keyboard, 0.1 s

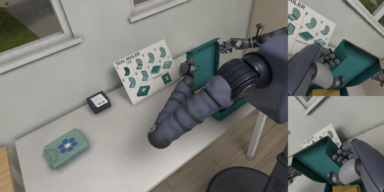R 387 631 1107, -88 28 -39, -41 0 91, 33, tips 15 22 125, 21 70 125, 4 71 125, -12 72 121, -27 74 110. L 190 633 981, 72 29 63, 66 1 -75, 32, tips 15 -23 125, 21 -68 125, 4 -71 125, -12 -72 122, -27 -74 109. Base. Camera 902, -9 63 77, 99 14 0

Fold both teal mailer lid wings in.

R> d1 q2 index 0 1 0 L> a1 s1 e1 index 0 -1 -1
